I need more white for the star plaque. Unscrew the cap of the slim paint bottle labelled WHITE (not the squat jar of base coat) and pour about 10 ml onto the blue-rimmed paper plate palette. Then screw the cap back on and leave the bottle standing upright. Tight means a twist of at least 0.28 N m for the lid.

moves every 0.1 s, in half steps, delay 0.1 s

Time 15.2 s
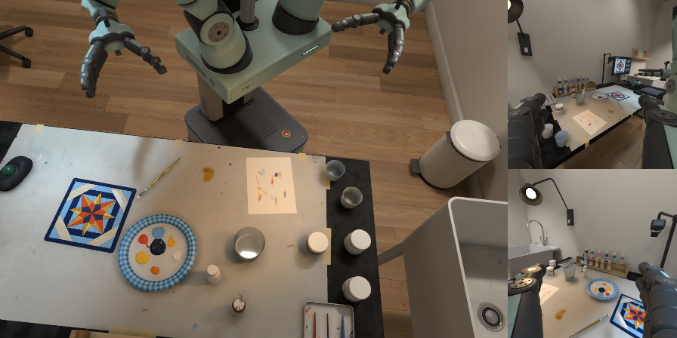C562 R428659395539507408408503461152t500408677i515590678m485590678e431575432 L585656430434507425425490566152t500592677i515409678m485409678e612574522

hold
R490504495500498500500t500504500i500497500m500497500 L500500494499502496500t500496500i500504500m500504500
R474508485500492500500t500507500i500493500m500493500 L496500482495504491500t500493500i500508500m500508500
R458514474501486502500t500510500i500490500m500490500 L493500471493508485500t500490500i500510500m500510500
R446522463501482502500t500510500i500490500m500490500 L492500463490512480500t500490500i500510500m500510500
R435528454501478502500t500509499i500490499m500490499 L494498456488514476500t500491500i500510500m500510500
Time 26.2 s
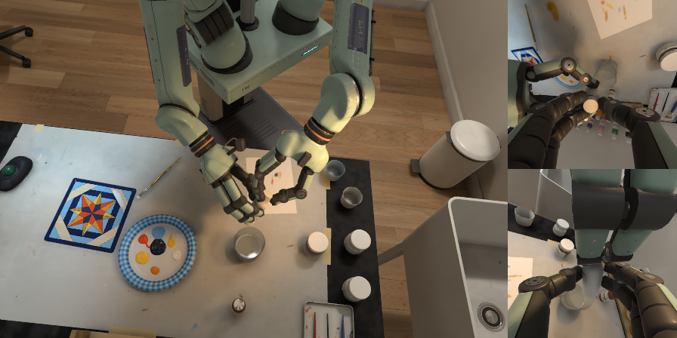C562 R511684320565549442472445421027t500475676i515524677m485524678e463575408 L519674324454580461588535468012t500518676i515483678m485484677e562615440

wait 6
Rt500507498i500495499m500494498
Rt500499500i500499500m500499500
Ri500501500m500501500
hold
Rt500500499i500501500m500501500
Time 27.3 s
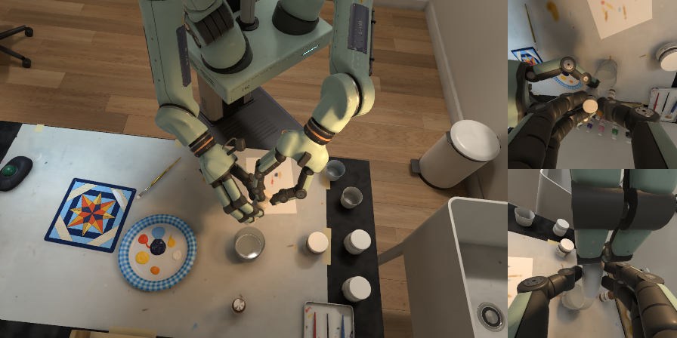C562 R511685320565549442472445421031t500473676i515526678m485526678e463575407 L519674324454580461588535468011t500518676i515483678m485484677e561615440

Rt500499500i500501500m500501500
Rt500495500i500505500m500505500
Rt500493500i500506500m500506500
Rt500494500
Rt500497500 L500498500
L502500499
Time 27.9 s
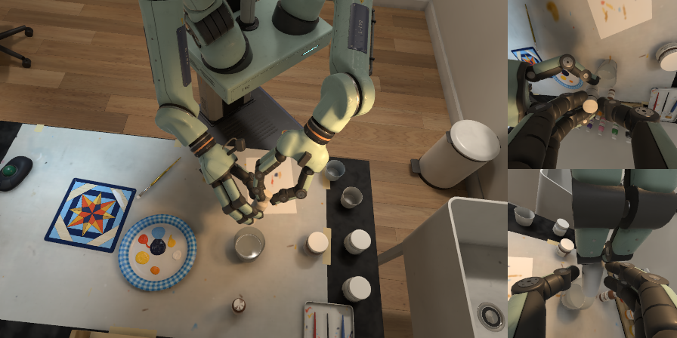C562 R511685320565549442472445421044t500466676i515532678m485532678e463575407 L519674324454580460588535468011t500518676i515483678m485484677e561615440

L506502498502504506500
L509504495503506510500
L512506492502506512500
L509504495502508512500
L508502498503506510500
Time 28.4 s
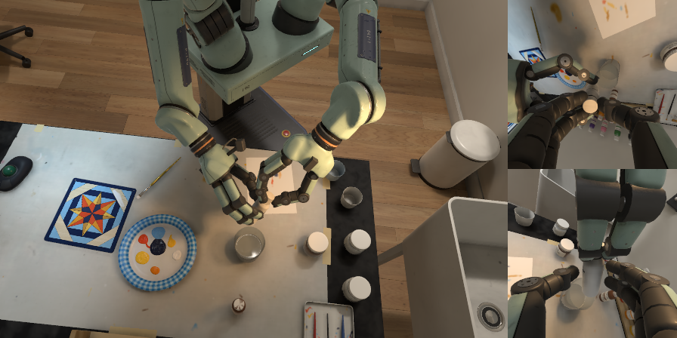C562 R511685320565549442472445421044t500466676i515532678m485532678e463575407 L520675323447577464584542465011t500518676i515483678m485484677e565622437

L505500496502504506500
L502500499
hold
hold
hold
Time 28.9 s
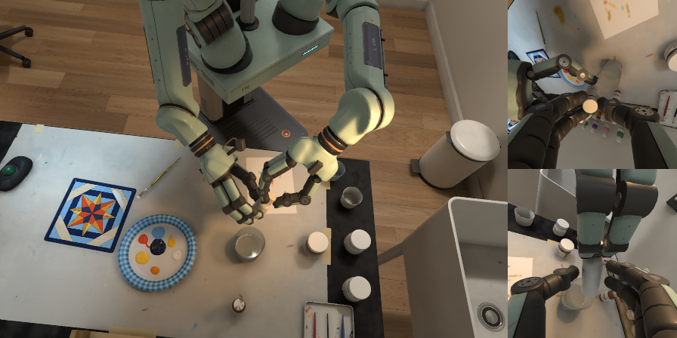C562 R511685320565549442472445421044t500466676i515532678m485532678e463575407 L521675323444576466582544464011t500518676i515483678m485484677e566625435

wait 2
Rt500502500i500497500m500497500
Rt500504500i500496500m500495500
Ri500496500
Rt500504500i500496500m500495500
Rt500504500i500496500m500495500
Ri500496500m500495500
Rt500504500i500496500m500495500
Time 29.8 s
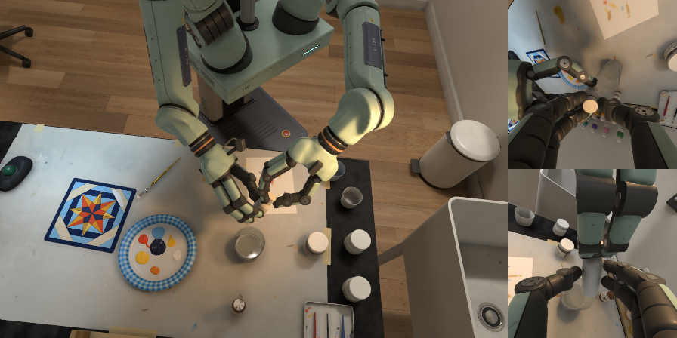C562 R511685320565549442472445421032t500471676i515526678m485525678e463575407 L521675323444576466582544464011t500518676i515483678m485484677e566625435

Rt500500501i500499500m500499500
Rt500512496i500491497m500492497
Rt500524490i500482493m500483493
Rt500532485i500476490m500476490
Rt500530486
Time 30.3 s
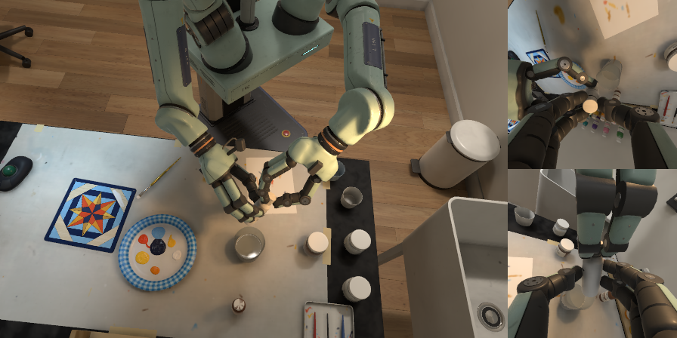C562 R511685320565549442472445421027t500474676i515524677m485523677e463575407 L521675323444576466582544464011t500518676i515483678m485484677e566625435

Rt500530487i500476491m500476491
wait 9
Lt500489496i500509497m500508497
Lt500501500i500501500m500501500
Li500499500m500499500
hold
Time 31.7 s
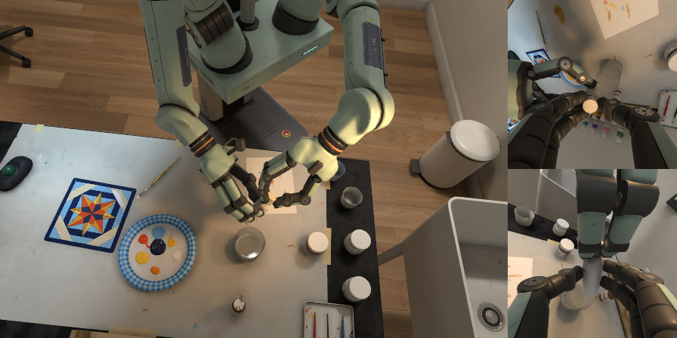C562 R511685320565549442472445422026t500475675i515524677m485523677e463575407 L521675323444576466582544464014t500519676i515482678m485483678e566625435

Lt500500499i500500499m500499500
Lt500501500i500500499
Lt500505500i500496500m500495500
Lt500507500i500494500m500492499
Lt500505500i500493500m500491499
Li500497500m500496500
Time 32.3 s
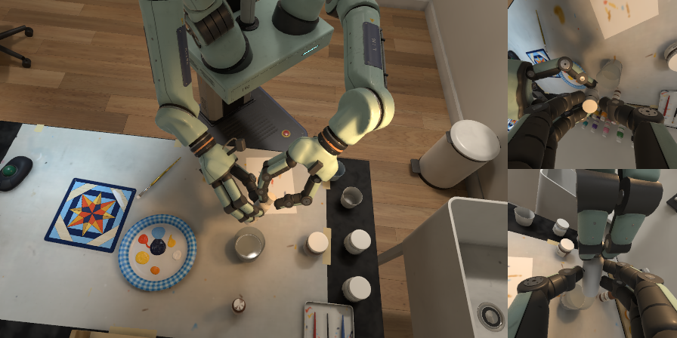C562 R511685320565549442472445421026t500475675i515524677m485523677e463575407 L521675323444576466582544464026t500525676i515476678m485477677e566625435

Lm500499501
Lm500501501
L499498498
hold
L499500498
hold
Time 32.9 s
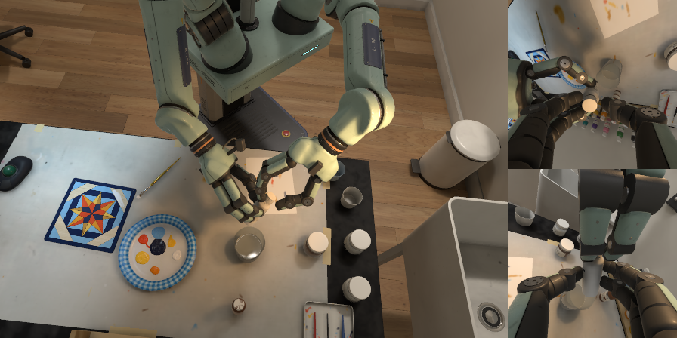C562 R511685320565549442472445421026t500475675i515524677m485523677e463575407 L521675323444576466582544464029t500526676i515474678m485475678e565627435

L500498500
hold
hold
hold
L498498501t500499500i500501500m500502500
L496498501t500496500i500504500m500505500
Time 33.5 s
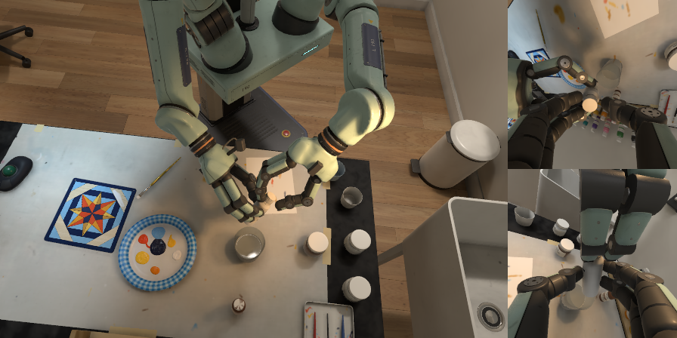C562 R511685320565549442472445421026t500475675i515524677m485523677e463575407 L521675323444576466582544464029t500526676i515474678m485475678e565627435

Lm500505500
Lt500496500i500504500m500505500
Lt500496500i500504500m500505500
Lt500496501i500504501m500505500
Lt500501500i500504500m500505500
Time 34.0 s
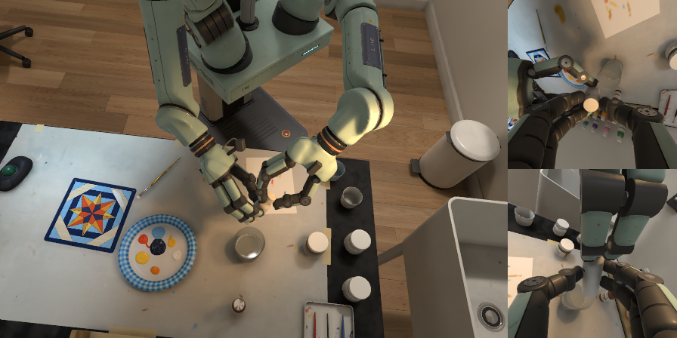C562 R511685320565549442472445421026t500475675i515524677m485523677e463575407 L520675323444576466582544464018t500521676i515479678m485482678e565626435

Li500499500m500505500
Lm500505500
Lm500506500
Lt500495499i500505499m500504499
Lt500487496i500511497m500509496
Lt500485495i500513496m500510495
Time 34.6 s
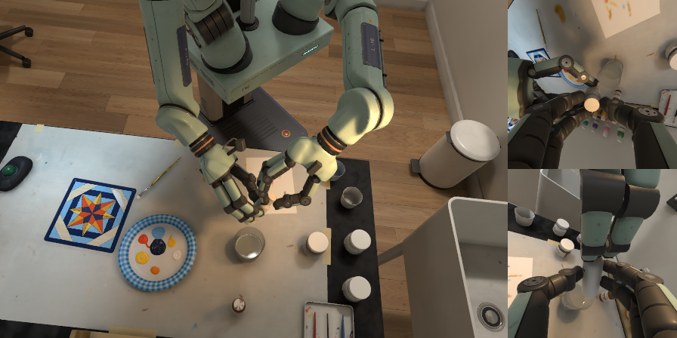C562 R511685320565549442472445421026t500475675i515524677m485523677e463575407 L520675323444576466582544464015t500522676i515481678m485488679e565626435

Lt500485494i500512496m500511494
L500500500505492503500t500481491i500515494m500514493
L501500502513480508500t500479491i500516494m500515493
L503498501524468515500t500479491i500518493m500516493
L503500501531458519500
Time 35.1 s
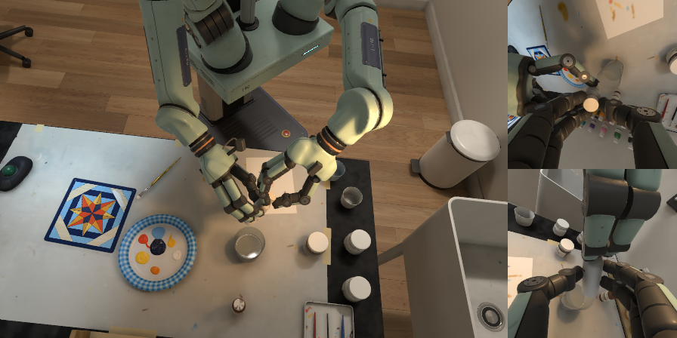C562 R511685320565549442472445421026t500475675i515524677m485523678e463575407 L520675323444576466583550475010t500519675i515482678m485490677e565626435

Rt500529487m500475489 L502500499536452522500t500477489i500521491m500517492
L503500501537450524500t500475488i500523490m500519491
Rt500526489i500474490m500474489 L503500501534454521500t500472486i500526489m500521490
L503498501526464515500i500526488
Ri500472489m500478492 L499500503516478512500m500519491
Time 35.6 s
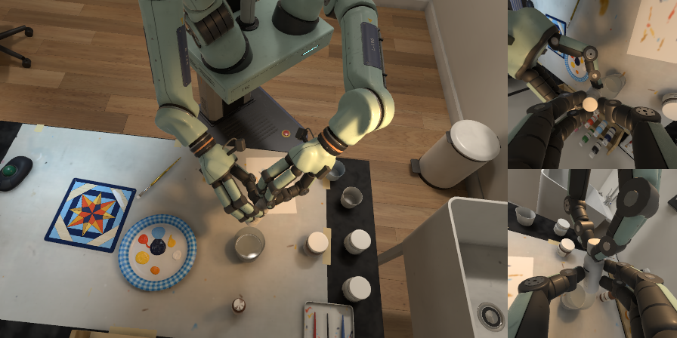C562 R511685320565550443472445421021t500479674i515524678m485519676e463575408 L521675323444576466572565526008t500518675i515481678m485492676e564625435

Rt500520493i500476491m500483494 Lt500476488i500525488m500516492
Rt500517494i500478491m500485494 L498498501503498501500t500473486i500527487m500518491
Rt500520492i500476490m500483493 L498498501
Rt500523490i500473489m500481492
Rt500512496i500486496m500490497
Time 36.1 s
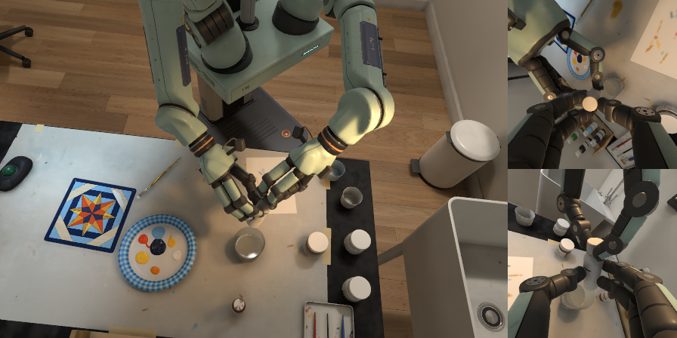C562 R510685320565550443472445421020t500478674i515524678m485519677e462575408 L521675323445576466568565534008t500517675i515481678m485492676e564625435

Rt500499500i500500501m500500501
Ri500501500m500501500
Rt500499500
Rt500499500i500500499m500501499
Rt500499500i500500499 L498498501501500502500
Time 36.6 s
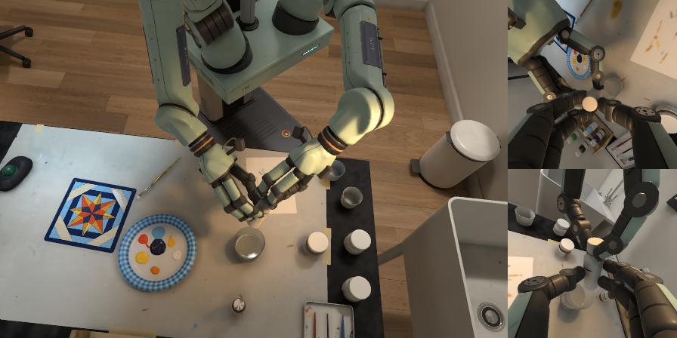C562 R511684320565549442472445421024t500477674i515527679m485521677e462575408 L521675323445576466568565534008t500517675i515481678m485492676e564625435

Rt500495500i500504499m500505500 Li500528486m500517492
Rt500489502i500507499m500512501 L499500503
Rt500487502m500514501
Rt500491502i500503500m500509501 Lt500478490i500525489m500513495
Rt500498501m500502501 Lt500482492i500522490m500510496
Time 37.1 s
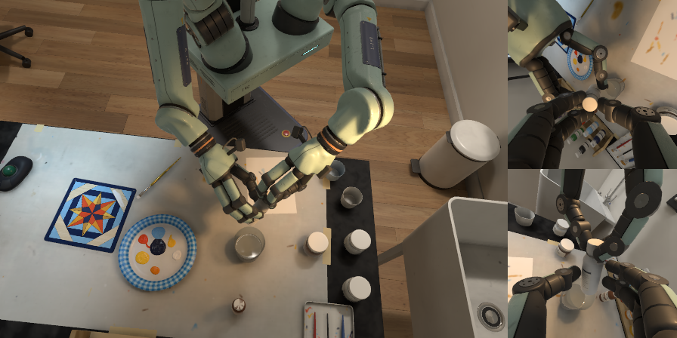C562 R511685320565549442472445421045t500465676i515533678m485533678e463575407 L521675323444576466567565535008t500517675i515481678m485492676e564625436

Rt500502500i500499500m500499500
Rt500503500
Rm500499500
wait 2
L498498501501502502500
L496498501501504504500
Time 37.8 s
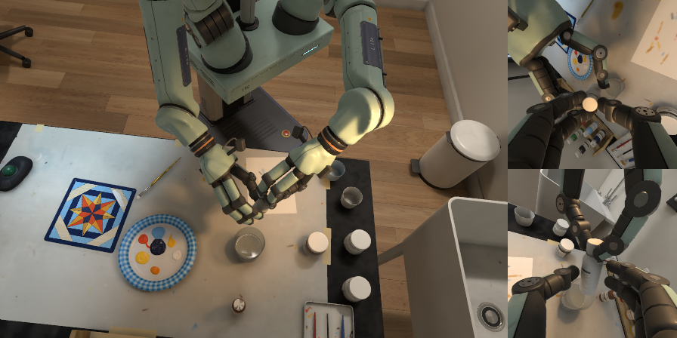C562 R511685320565549442472445421044t500466677i515533678m485533678e463575407 L521675323444576466567565535009t500518675i515481678m485491677e564626435

L494500502501504504500
L495498504503502503500
L497498503503502503500
hold
hold
